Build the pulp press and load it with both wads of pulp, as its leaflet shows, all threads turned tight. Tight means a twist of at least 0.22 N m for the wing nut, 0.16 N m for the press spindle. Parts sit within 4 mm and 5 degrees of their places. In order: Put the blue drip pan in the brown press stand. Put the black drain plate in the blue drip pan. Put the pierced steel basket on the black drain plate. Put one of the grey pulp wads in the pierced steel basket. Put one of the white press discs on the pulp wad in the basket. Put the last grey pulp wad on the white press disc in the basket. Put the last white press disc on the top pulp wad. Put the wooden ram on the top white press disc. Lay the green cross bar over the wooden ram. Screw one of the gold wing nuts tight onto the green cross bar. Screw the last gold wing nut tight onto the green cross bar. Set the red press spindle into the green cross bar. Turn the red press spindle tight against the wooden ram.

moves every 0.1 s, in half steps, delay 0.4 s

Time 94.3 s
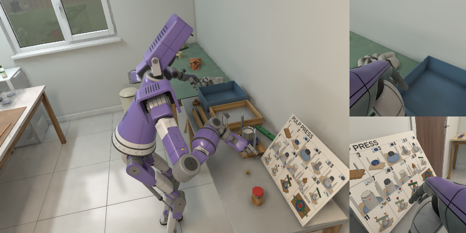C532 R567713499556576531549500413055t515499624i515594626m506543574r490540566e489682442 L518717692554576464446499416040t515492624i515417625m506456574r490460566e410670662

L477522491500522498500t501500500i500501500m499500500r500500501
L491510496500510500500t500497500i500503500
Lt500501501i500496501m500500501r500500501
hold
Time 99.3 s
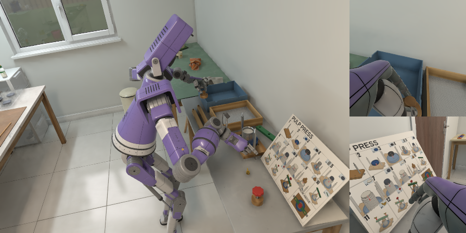C532 R567713499556577531549499413055t515499624i515594626m506543574r490540566e490683442 L527708652538575446418500442009t515471624i515437625m506455563r490458556e414666666

L537494418498498500500e565574482
L537492406498494500500e571618453
L541490390500494500500e590630430
L540484382500490500500e607620414
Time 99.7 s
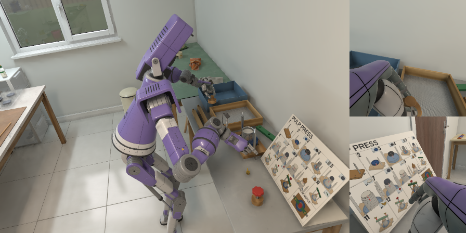C532 R567713499556577531549499413055t515499624i515594626m506543574r490540566e490683442 L539707630535575444415500448009t515471624i515437625m506455563r490458556e431668672

L539480375500486500500e617606397
L535482377500484500500e617586385
L535480377500482500500e615566374
L532482380500482500500e603544372
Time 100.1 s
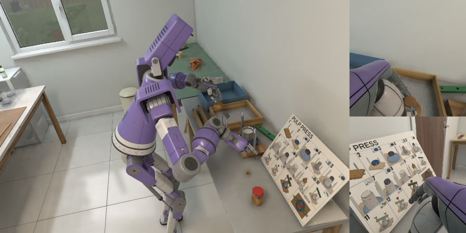C532 R567713499556577531549499413055t515499624i515594626m506543574r490540566e490683442 L546706611536575445416500445009t515471624i515437625m506455563r490458556e446688664

L533480376500482500500e599526365
L532480380500482500500e585510370
L533480378500482500500e577496369
L535482378500482500500e566484373
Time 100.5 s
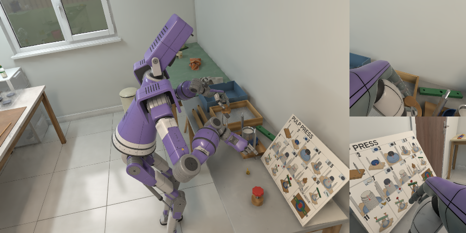C532 R567713499556577531549499413055t515499624i515594626m506543574r490540566e490683442 L554702585542575449423500436009t515471624i515437626m506455563r490458556e470706641

L535486385500482500500e570464398
L548512426500480500500e565454452
L560542477500478500500e546462493
L558554518498482500500e518484514
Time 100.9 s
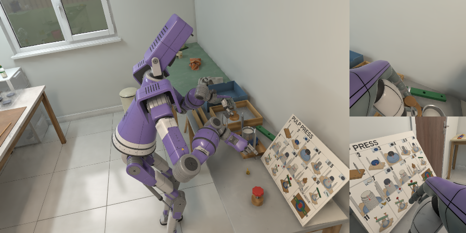C532 R567713499556577531549499413055t515499624i515594626m506543574r490540566e490683442 L561698560549575455432500426009t515471624i515437626m506455563r490458556e489709613

L540546533498488500500e498502520
L519528526
L508512512
L502502502t500487496r500499499
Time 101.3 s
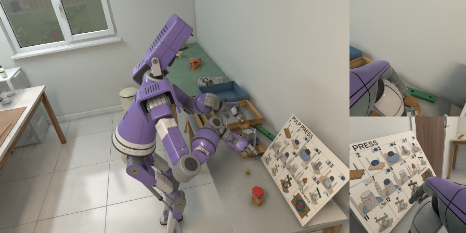C532 R567713499556576531549499413055t515499624i515594626m506543574r490540566e489682442 L572700544555575463444500417009t515471624i515437626m506455563r490458556e501701599

hold
hold
hold
L500514500
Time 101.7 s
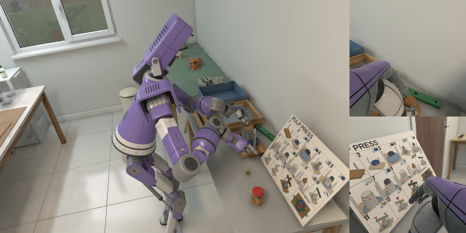C532 R567713499556577531549500413055t515499624i515594626m506543574r490540566e489682442 L577706548557575466449500414009t515471624i515437626m506455563r490458556e501702602

L498530500
L498534500
L500526500
L500516500
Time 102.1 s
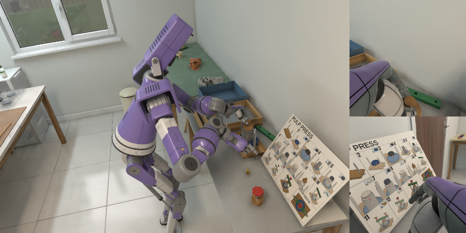C532 R567713499556576531549500413055t515499624i515594626m506543574r490540566e489682442 L577707548557575466449500414009t514471624i515437626m506455563r490457555e501702602

hold
hold
hold
Lt502489497i502512496
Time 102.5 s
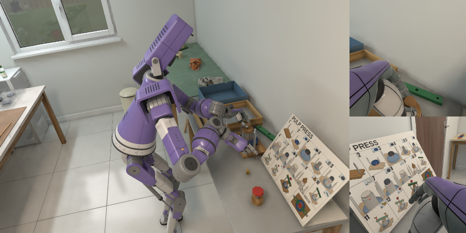C532 R567713499556576531549500413055t515499624i515594626m506543574r490540566e489682442 L577712548557575466449500414009t514471624i515437626m506455563r490457555e499704602

Lt501495499i501505499
Lt500501500i500499500
hold
Lt500502500i500498500
Lt500502500i500498500
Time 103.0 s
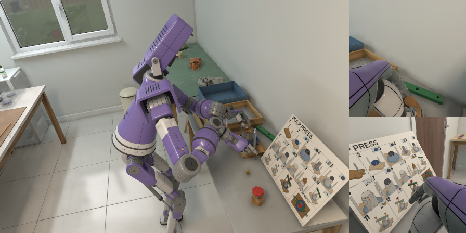C532 R567713499556576531549500413055t515499624i515594626m506543574r490540566e489682442 L577713548557575466449500414009t514471624i515437625m506455563r490457555e498704602

Lt500504500i500495500m500500501r500500501
Lt501507500i500492500m500500502r500502505
Lm500502507r500501505
Lm500501508r500501505
Lm500501508r500501505
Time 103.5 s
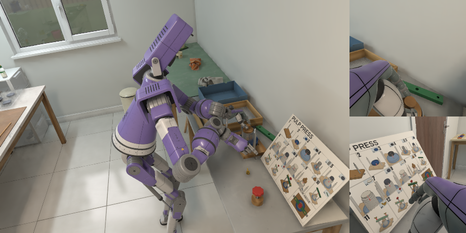C532 R567713499556576531549500413055t515499624i515594626m506543574r490540566e489682442 L577713548557575466449500414014t514473624i515434626m506455563r490457555e498704602

Lm500500505r500501505
Lr500501504
hold
Lm500500501
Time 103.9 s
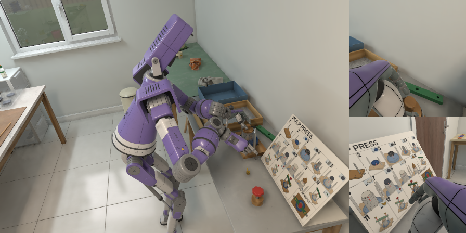C532 R567713499556576531549500413055t515499624i515594626m506543574r490540566e489682442 L577713548557575466449500414023t515480624i515427626m506457570r490458561e498704602

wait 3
Rt500498500i502503500m499501508
Rt500494500i505507500m499509529
Rt500491499i506509499m499537547
Rt500491499i507508499m501559541
Ri502504499m501554521
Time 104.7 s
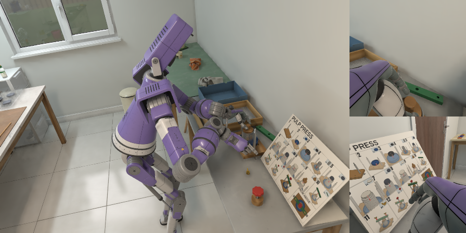C532 R567713499556576531549500413055t515499624i515594626m506543574r490540566e489682442 L577713548557575466449500414023t515480624i515426626m506457574r490460566e498704602

Ri503502499m501528503
Rm500510499
hold
hold
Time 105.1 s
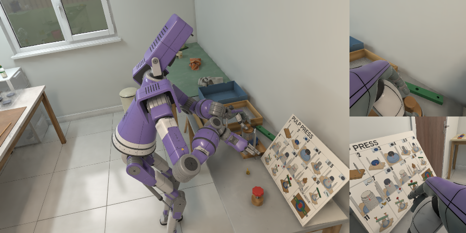C532 R567713499556576531549500413091t515490623i522604625m506587625r490540566e489682442 L577713548557575466449500414023t515480624i515426626m506457574r490460566e498704602

Rm500501500
hold
hold
hold
hold
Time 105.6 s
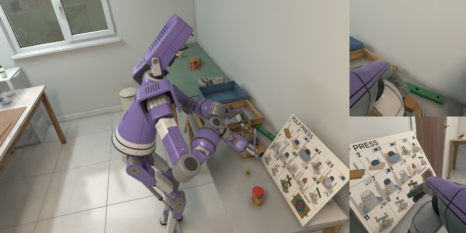C532 R567713499556576531549500413096t515488623i524605624m506606625r490540566e489682442 L577713548557575466449500414023t515480624i515426626m506457574r490460566e498704602

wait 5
Rt500510501i500491501m500495500 L491470504t500502500i500498499
Rt500515501i500485501m500490500 L478440506e515488505
Rt500516501i500485501m500488500 L455416501500506500500i500498500e517484506
R502496502500498500500t500514500i500487500m500488500 L434414501502510502500e513488507
R513478517496490501500t500514500i500487500m500488500 L425418530502514502500e502494529
R528456534489480504500t500507500i500489500m500488500 L428436565502518502500e489504557
R542434553482470507500t500506500i500495500m500488500 L447466600502518500500e468512589
